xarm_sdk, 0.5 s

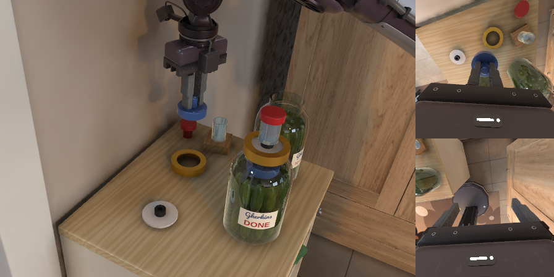R 391 -219 337, 1 -2 -100, 0 -100 2, 110. L 562 212 197, 1 0 -100, -31 -95 -1, 17. Base. Camera 194 825 609, 39 -72 -57, -85 -52 8
right.set_servo_cartesian([391.3, -219.2, 336.7, 179.1, -0.5, 0.0])
right.set_gripper_position(850)
left.set_servo_cartesian([561.7, 211.7, 197.0, -179.7, -0.3, -18.1])
left.set_gripper_position(130)
base.move(0.0, 0.0, 0.0)

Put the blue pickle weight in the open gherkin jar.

right.set_servo_cartesian([391.2, -219.3, 336.3, 179.1, -0.5, 0.0])
left.set_servo_cartesian([487.3, 142.1, 249.7, -179.8, -0.2, -22.5])
left.set_gripper_position(3)
base.move(-0.1, -0.1, 0.0)
